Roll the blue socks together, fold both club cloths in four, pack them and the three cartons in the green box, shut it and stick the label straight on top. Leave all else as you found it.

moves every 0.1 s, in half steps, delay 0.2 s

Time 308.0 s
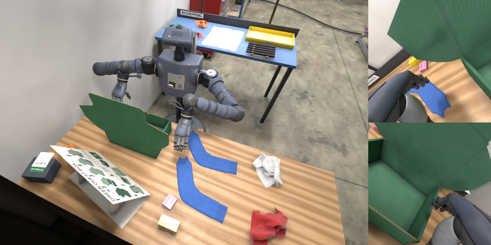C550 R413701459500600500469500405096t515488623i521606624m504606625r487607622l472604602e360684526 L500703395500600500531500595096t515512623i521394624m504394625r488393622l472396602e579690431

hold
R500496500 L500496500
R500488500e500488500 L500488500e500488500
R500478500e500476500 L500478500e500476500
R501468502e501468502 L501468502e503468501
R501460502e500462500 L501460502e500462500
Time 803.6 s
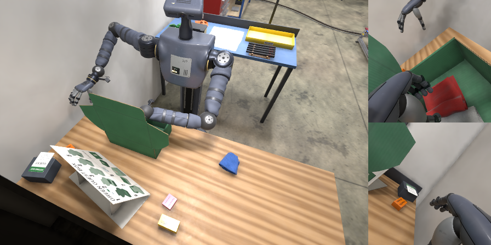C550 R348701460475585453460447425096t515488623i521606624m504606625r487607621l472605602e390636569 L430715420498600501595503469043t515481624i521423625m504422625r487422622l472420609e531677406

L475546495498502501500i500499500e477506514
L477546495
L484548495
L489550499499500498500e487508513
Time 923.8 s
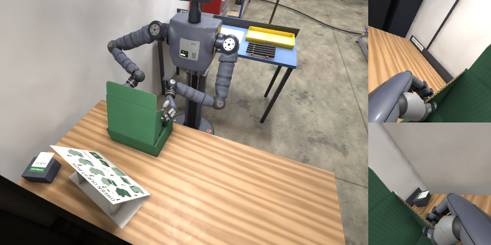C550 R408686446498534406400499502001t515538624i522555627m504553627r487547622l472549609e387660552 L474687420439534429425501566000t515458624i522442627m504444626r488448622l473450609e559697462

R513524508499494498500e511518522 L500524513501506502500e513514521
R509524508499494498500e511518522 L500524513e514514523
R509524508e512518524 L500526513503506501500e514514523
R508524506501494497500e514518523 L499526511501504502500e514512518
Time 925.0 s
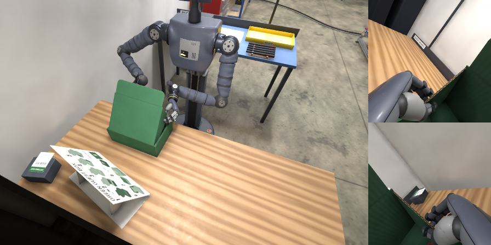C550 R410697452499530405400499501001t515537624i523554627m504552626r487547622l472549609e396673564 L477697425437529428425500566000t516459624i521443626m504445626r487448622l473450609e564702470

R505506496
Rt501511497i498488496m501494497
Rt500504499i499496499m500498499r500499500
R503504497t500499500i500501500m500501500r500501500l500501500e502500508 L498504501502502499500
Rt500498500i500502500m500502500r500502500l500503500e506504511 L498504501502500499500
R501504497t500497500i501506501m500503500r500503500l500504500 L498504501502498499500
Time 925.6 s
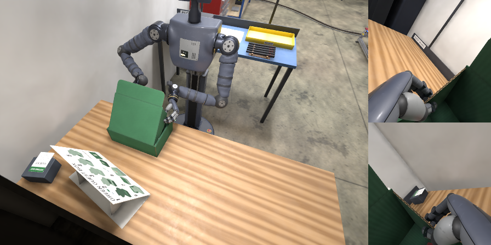C550 R410697452499530405400499501001t515537624i523554627m504552626r487547622l472549609e396673564 L477697425437530428425500566000t516459624i520443626m504445626r487448622l473450609e564702470

R499504498t500497500i500507501m500504500r500505500l499505500e505502509
R497502499t500488500i500514498m500512499r500515500l500518500e507506510 L500504500502500499500
Rt500487500i500517497m500512499r500513500
Rt500492500i499511495m500510499r501509499l502509500
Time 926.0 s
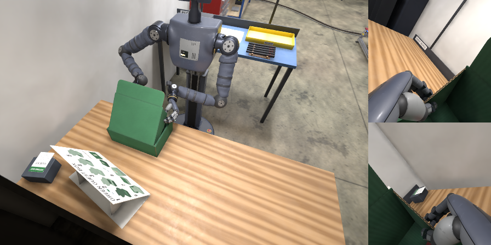C550 R410698452501531405400500499009t515532624i522558628m504556626r487552622l472554609e398674566 L477697425439530427423501564000t516459624i520444626m504445625r487449622l473450609e563702471

Rt500501500i498506498r501507500l501505500
Ri499498501
R501500502t500498500i499503502m500506500r500510500l500508500
R504498513t500487500i500511501m500514500r500511500l500515500e505498515
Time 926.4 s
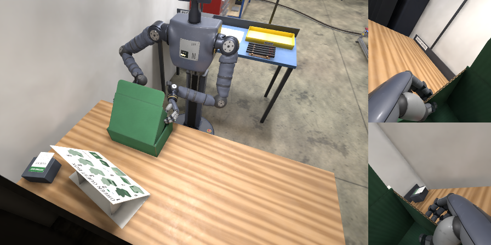C550 R410698452501531405400500499031t515524624i521571624m504567625r487565622l473568609e398674566 L477697425439530426423501564000t516459624i520444626m504446625r487449622l473450609e563703471

R507492527500496500500t500479500i500519500m500517500r500517500l499521499e507492534 Lt500486495i500514494
R504480539504486501500t500474500i500523500m500520501r500522501l500523496e489456545
R499470542507478502500t500480500m500520500r500517500l500516495e467414548
R494468533507474502500i500511500r500516499e464398539
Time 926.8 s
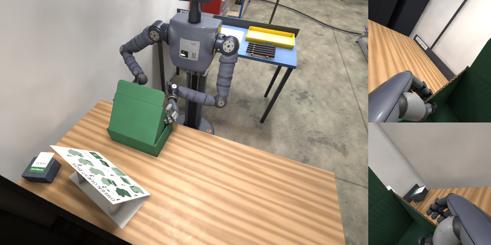C550 R411696456504532405400500496058t515510625i521585626m504582625r487580622l472588609e397670573 L477698425439530427423501564000t516459624i520444625m504446625r487449622l473450609e563703471

R493470523509472501500e474404536
R490472516509476501500e485418530
R490472507507478502500e490430520
R490472501507480502500e495446518
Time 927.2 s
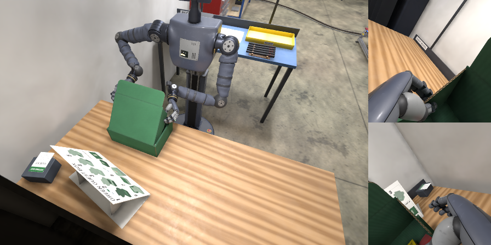C550 R410690463522538410403500476090t515494624i521600626m504599625r487599622l473596606e391649581 L477698425439530427423501564000t516459624i520444625m504446625r487449622l473450609e563702471

R489472499509480503500
R484464501510476505500 L497500499503500501500
R479460500511474507500
R481460500508476506500 L498502501
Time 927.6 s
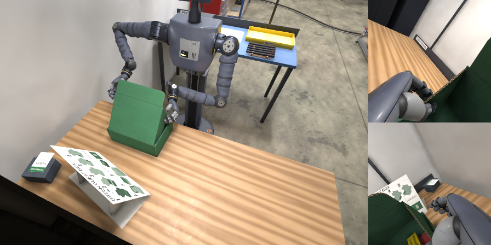C550 R409684464535544418408500460090t515494624i521600626m504599625r487600622l473596606e392640586 L477698425439530427423500564000t516459624i520445625m504446625r487449622l473450609e563703471

R485466499508480504500
R487464498506480506500
R490458495507480508500
R491454492509480508500
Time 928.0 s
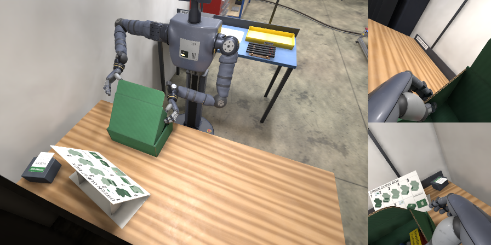C550 R406676464547551428417500445090t515494624i521600626m504599625r487600621l473596606e395639591 L477698425439530426423500563000t516459624i520445625m504446625r487449622l473450609e563703471

R493450490509478510500
R495438485509474514500e486498475
R500432481511472515500e479502462
R507432477511472515500e473492456
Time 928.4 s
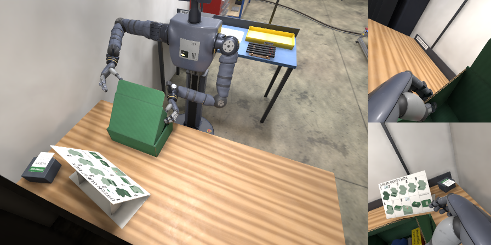C550 R404665463554559440427498432090t515494624i521600626m504599625r487600621l473596606e393637588 L477698425439530426423500563000t515459624i520445625m504446625r487449622l473450609e563702471

R521446468510476518500e469472443
R536462457509478520500e469456436
R545470452509480520500
R549474451509482520500
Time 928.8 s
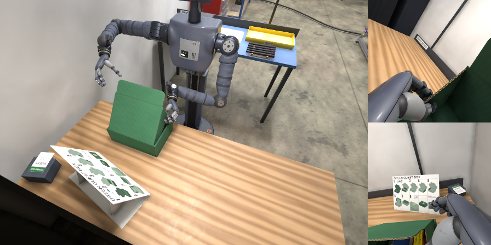C550 R406653458556569454440496420090t515494624i521600626m504599625r487600621l473596606e388635579 L477698425440530426423500563000t515459624i520445625m504446625r487449622l473450609e563703471

R551478450509484520500
R552484452508486518500
R555492455505490515500
R560498458504492513500
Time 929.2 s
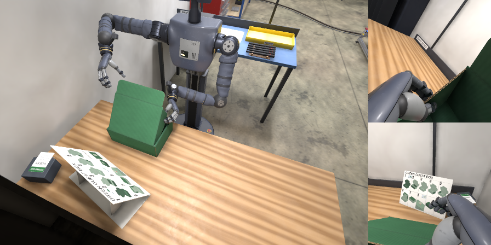C550 R417648448550580467453493412090t515494624i521600626m504599625r487600621l473596606e382620563 L477698425439530426423500563000t515459624i520445625m504446625r487449622l473450609e563703471

R561502461504494511500e506452429
R561504461504494511500e510458427
R562510463504494511500e518450427
R559516466501496510500e526446431
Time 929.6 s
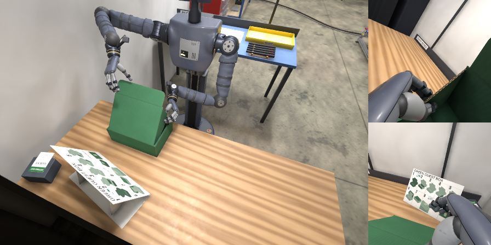C550 R431647438542587475461492408090t515494624i521600626m504599625r487600621l473596606e384604542 L477698425439530426423500563000t515459624i520445625m504446625r487449622l473450609e563702471

R550520473500498506500
R539520483501500502500
R522514491
R508506498 Lt499485495m500506497r501503499
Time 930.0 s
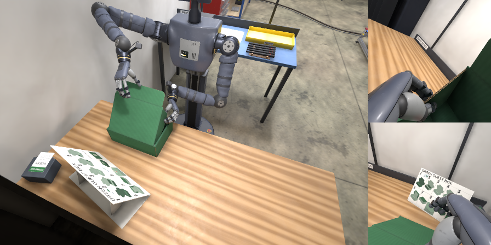C550 R443651431537590477464491407090t515494624i521600626m504599625r487600621l473596606e388596529 L477698425439530426423500564000t515459624i520445625m504446625r487449622l473450609e563703471

hold
hold
R500500500
R500502500
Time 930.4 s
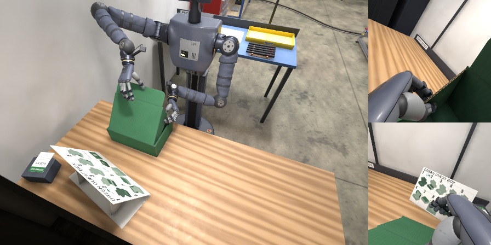C550 R445652430537590477464491407090t515494624i521600626m504599625r487600621l473596606e389596528 L477698425440531426423500563000t515459625i520445625m504446625r488449622l473450609e563703471

R500506500501500502500
R500512500
R501516502
R502516506e502496499
R501514510e503490503
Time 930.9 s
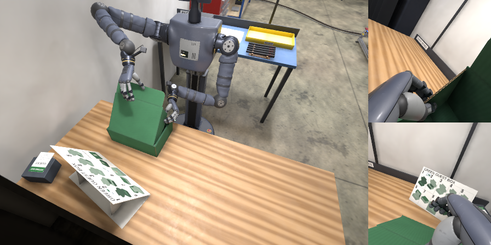C550 R446654430536590477464491407090t515494625i521600626m504599625r487600621l473596606e389597527 L477698425440531426423500563000t515459625i520445625m504446625r488449622l473450609e563703471

R504514511e501494504 L500498500500502500500
R506514513 L500498500
R506516513498500501500 Lt502484494i500513495
R504518513
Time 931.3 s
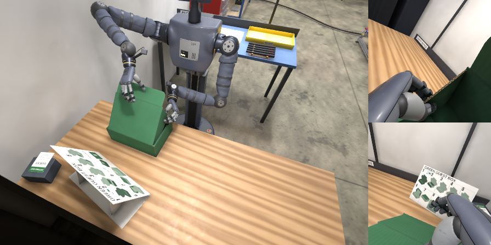C550 R446657432536590477464491407089t515495625i521600626m504599625r487600621l473596606e389595528 L477698425439531427423500564000t514460625i520445625m504446625r488449622l473450609e563703471

R504518513498500501500t499498499
R504518511496500501500e496506501
R505520509t498498499e497504499 Li500511496m500504498r500503498
R505522509496500501500e499504496
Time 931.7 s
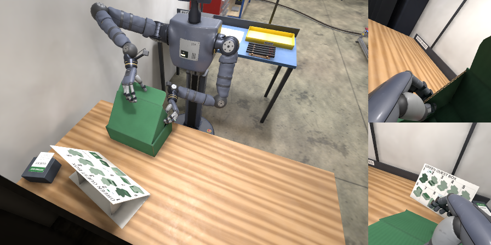C550 R447660435536590476464490407090t516495625i521600626m504599625r487600621l473596606e388597528 L477698425439531427423500564000t514460625i520446625m504447625r488448622l473450609e563703471

R504522507e499506496
R502522508497500503500t497500500e498508494 Lt505483494i499509496
R502522506495500504500e498508494
R501520504t496502501e500506494
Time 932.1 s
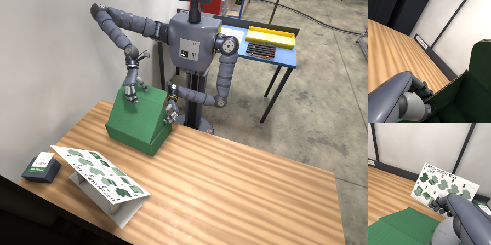C550 R448663436536590475464489407092t517492624i521600626m504599625r487600621l473596606e388597528 L477699425439531427423500564000t513461625i521447625m503447625r487449621l473450609e563703471

R501516502t496504501e500506494
Rt495505501e498508494 Lt507482494m501503499r500502499l497500500
R500510500t495506501
Rt494507501
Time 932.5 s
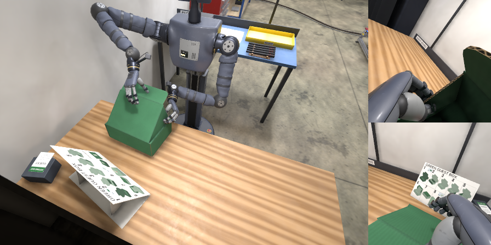C550 R448665437536590474464488408095t517490624i521600626m504599625r487600621l473596606e389596527 L477698425439531427423500564000t512461625i521448625m504447625r487448621l474450609e563702471

Rt494508501 Lt508481493l497499500
hold
Rt494507501
Rt494506501
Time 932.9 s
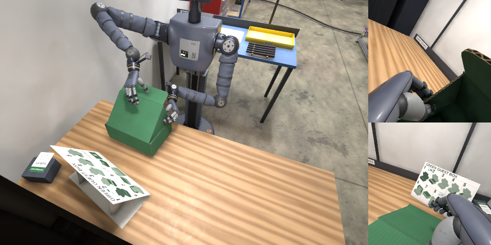C550 R448666437536590474464488407092t516493624i521600626m504599625r487600621l473596606e389596527 L477698425439531427423500564000t513461625i521448625m504447625r487448621l473450609e563702471

Rt494505500
Rt494504500
R500504500
R500500500t494501500 Lt508481493i500508497r501503499l496499501
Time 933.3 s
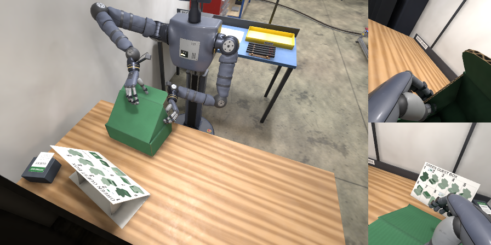C550 R448666437536590474464488408087t515497625i521600626m504599625r487600621l473596606e389596527 L477698425439531427423500564000t513461625i521447625m504447625r487448621l473450609e563702471

R499494498500500500500t495500500
R497490497t495498499
R496488495500500500500t496497499
R498486494502500499500t497495499
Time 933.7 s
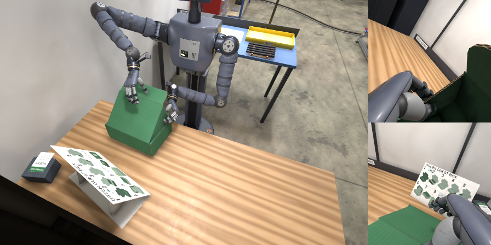C550 R448664436536590475464488407085t514500625i521600626m504599625r487600621l473596606e389595528 L477698425439531427423500564000t514461625i522447625m504447625r487448621l472450609e563702471

R498484494t499494499 Lt507481493l502501500
R498482492502500499500t500494499
R495484491t501494499
R495484491t502495499
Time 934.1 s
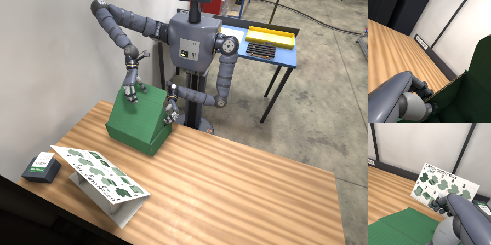C550 R447661435536590476464490407087t511497625i521600626m504599625r487600621l473597606e391591528 L477698425439531427423500564000t516461625i522447625m504447625r487449621l471449610e563702471

R495484491
R497486490502500499500t502497499
R496486489t502498499
R494486489t502498499 Lt503482493
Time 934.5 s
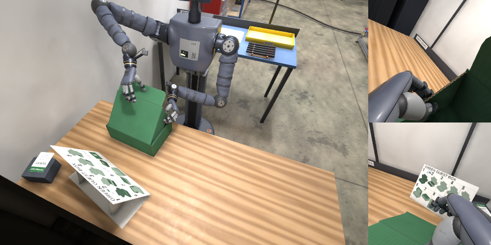C550 R446657432537590477464491407091t513494624i521600626m504599625r487600621l473597606e392588527 L477698425439531427423500564000t518460625i522446625m504447625r488450621l473450610e563702471

R493486490t501501500
R493488490t501502501
R492490488
R491494486
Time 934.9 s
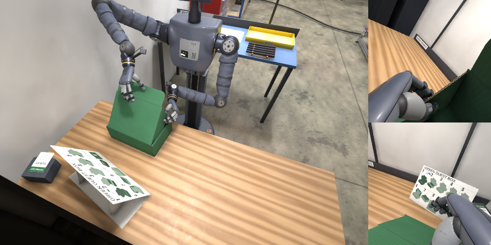C550 R445655430537590477464492407092t515492624i521600626m504599625r487600621l473597606e394586527 L477698425439531427423500564000t518460625i522446625m504447625r488450621l473450610e563702471

R489496487t500501500 Lt501482493i498510496m500502499
R489498487
R490498489
R494500494
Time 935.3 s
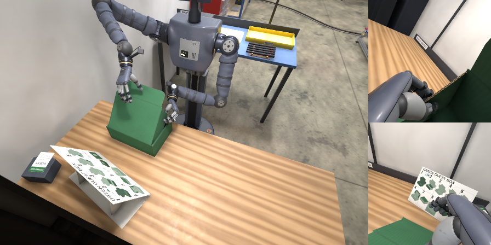C550 R443654427537590477464492407090t515494624i521600626m504599625r487600621l473597606e394586526 L477698425439531427423500564000t517460625i521446625m504447625r488449621l473450610e563702471

R497500497
hold
hold
hold
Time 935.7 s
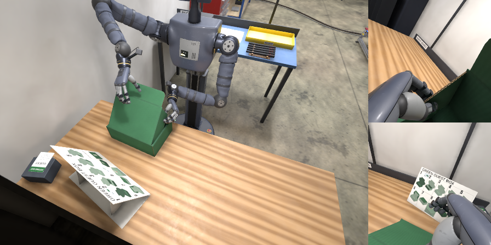C550 R441653425537590477464492407090t515494624i521600626m504599625r487600621l473597606e395586525 L477698425439531427423500564000t517460625i521446625m504447625r488449621l473450610e563702471

R497500497 Lt500491497i500505498m500501500r500501499
R491502492 Lt500501500i500501500m500501500r500501500
R486504488503502501500 Lt500502500i500498500m500498500r500498500l500498500
R482504485 Lt500502500i500497500m500497500r500497500l500497500
R479504481502500499500 Lt500503500i500496500m500495500r500496500l500495500
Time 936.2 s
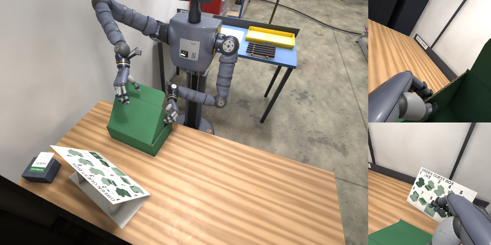C550 R440654424537590478463492407090t515494624i521600626m504599625r487600621l473597606e395585524 L477698425439531427423500564001t517462625i521445626m504447625r487449621l473450610e563702471

R479506481504500499500 L501500502t500508500i500492500m500492500r500492500l499489500
R480506483 L504498511t499515500i500485500m500484501r500487500l499480500e504510518
R480506483503502501500 L512494524t499521500i500479500m500480501r500477501l499479501e509516533
R480504483503502501500 L517490539494504496500t499517499i500484500m500484500l500484500e517512528
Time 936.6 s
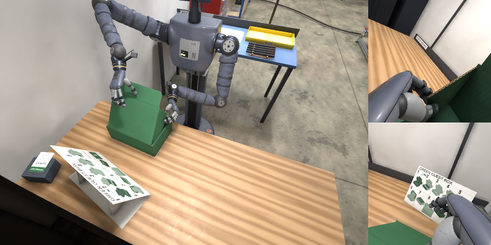C550 R436655420537591480463494407090t515494624i521600626m504599625r487600621l473597606e396586522 L477698425439531427423500564012t517467625i521439626m504440625r487443621l472442610e564703473

R480504483502502499500 L520486548486508490500t499510499m500491500r500486500l501488499
R479506481504502499500 L522486548482510485500
R479506481 L518486543480512483500e530504509
R481506481503500501500 L510484537477514482500e528506516
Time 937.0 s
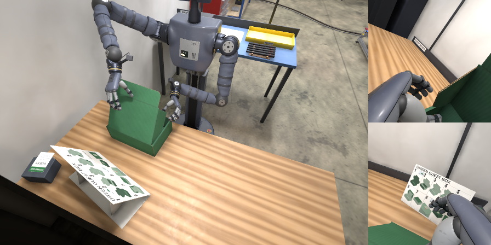C550 R431656417537591481462496408090t515494624i521600626m504599625r487600621l473597606e396587519 L481695435438530428426508567049t516485624i521421626m504422625r487421622l473421610e569705477

R482504483503500501500 L500478534477514480500
R480504483502502499500 L492474528477514482500
R477506482502502499500 L484472522477514482500
R479506481504502501500 L481472521477512482500
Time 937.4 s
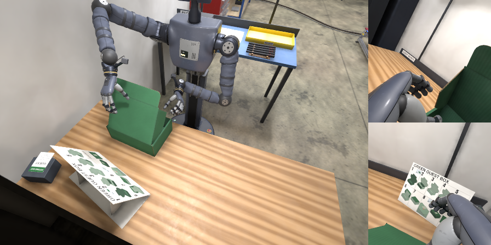C550 R427658413536592483462498408090t515494624i521600626m504599625r487600621l473597606e396590516 L482691443434527430436530571050t515486624i521421626m504421626r487420621l473418609e573705477

R479506481 L481470521477514482500
R479504481502500499500 L481470521477514482500
R480504483502500499500 L483470520477514482500
R480506483502502499500 L481470519477514482500
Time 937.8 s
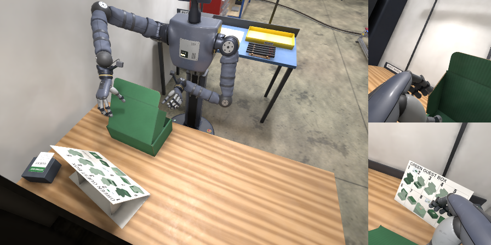C550 R422659409536592485460500408090t515494624i521600626m504599625r487600621l473597606e396592514 L479685447431525432448548570050t515486624i521421626m504421626r487420621l473418609e573704474

R479506481503502501500 L481470519477514482500e496486470
R479506481503502501500 L481470519477514482500e496484468
R481504481502502499500 L478470518477514480500e495484470
R481504481502502499500 L477472514479514480500e495484470
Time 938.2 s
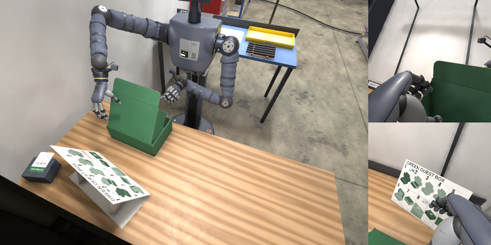C550 R417660405536592487460503408090t515494624i521600626m504599625r487600621l473597606e396596510 L474678452427524435465568564050t515486624i521421626m504421626r487420621l473418609e572701467

R480504483503500501500 L475470512479514481500e492482469
R483506487503500501500 L474470511477514482500
R488504489502500499500 L472470511477514482500
L474470511479514481500
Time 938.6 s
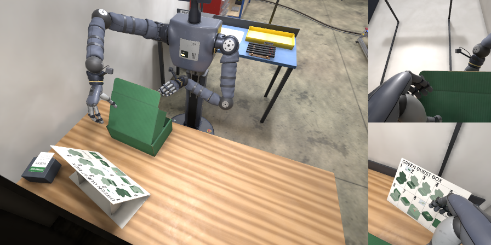C550 R413661401536593488459504409090t515494624i521600626m504599625r487600621l473597606e396599507 L468671455425524439483582554050t515486624i521421626m504421626r487420621l473418609e570697461

L474468511477514482500
L474468511477514482500
L472468511479514481500e484468463
L465470503482512485500e474468466
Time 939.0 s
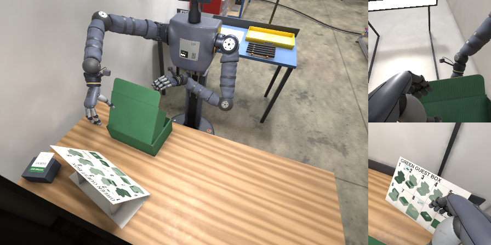C550 R412662400536593489459505409090t515494624i521600626m504599625r487600621l473597606e396599506 L462665458422525443500592540050t515486624i521421626m504421626r487420621l473418609e568692454

L459472496488508489500e468474472
L462478491494504496500
L472484492
L486492496
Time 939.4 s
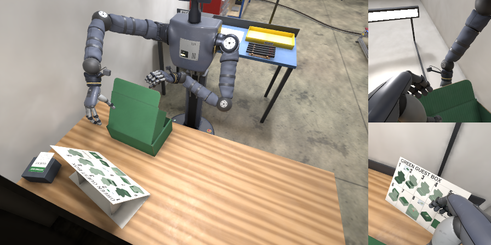C550 R412662400536593489459505409090t515494624i521600626m504599625r487600621l473597606e396599506 L454658458421527445512595528050t515486624i521421626m504421626r487420621l473418609e561686448

hold
hold
L502500499
hold
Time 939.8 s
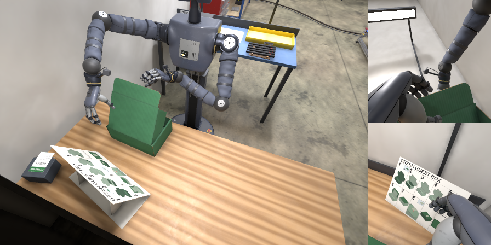C550 R412662400536593489459505409090t515494624i521600626m504599625r487600621l473597606e396599506 L451657457420527446512595528050t515486624i521421626m504421626r487420621l473418609e560686448

hold
R500498500
hold
Re503504501 Le496506495
Re503508503 L500498500e494512494
R500498500e503514503 Le492516494
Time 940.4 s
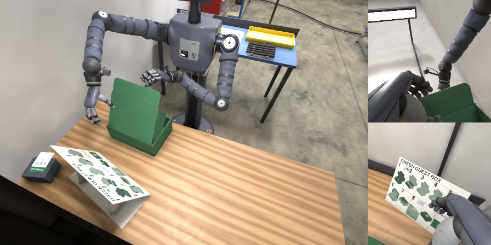C550 R412662400536592489459505409090t515494624i521600626m504599625r487600621l473597606e396600506 L451657457420527446512595528050t515486624i521421626m504421626r487420621l473418609e559687447

Re501516504 Le491518492
Re503520503 Le489520493
Re503522503 Le487522492
Re503524503 Le484524490
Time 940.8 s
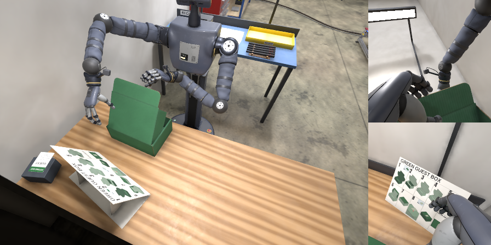C550 R412662400536593489459505409090t515494624i521600626m504599625r487600621l473597606e397603507 L451657457420527446513595528050t515486624i521421626m504421626r487420621l473418609e557691446

Re505526503 Le482526491
Re505528503 Le482526491
Re505528503 Le482524491
Re505528503 Le482524491
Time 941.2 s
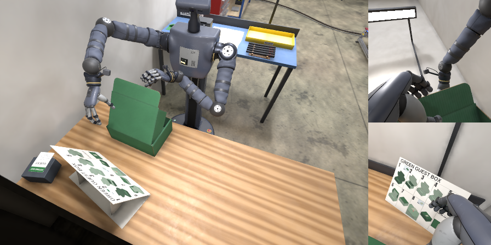C550 R412662400536593489459505409090t515494624i521600626m504599625r487600621l473597606e398609508 L451657457420527446513595528050t515486624i521421626m504421626r487420621l473418609e554696444

Re507528502 Le480522492
Re507528502 Le480522492
Re506528500 Le480522492
Re508528499 Le480520492
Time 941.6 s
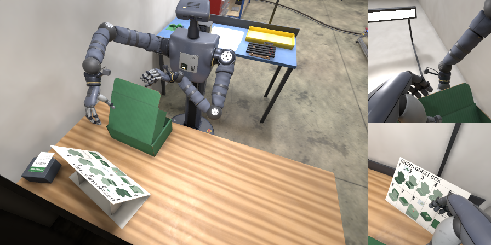C550 R412662400536593489459505409090t515494624i521600626m504599625r487600621l473597606e399615508 L451656457420527446513595528050t515486624i521421626m504421626r487420621l473418609e549701442

Re508528499 Le480520492
Re508526499 Le480518492
R500502500e506522498 L500500500e486514494
Re506518498 Le490512495
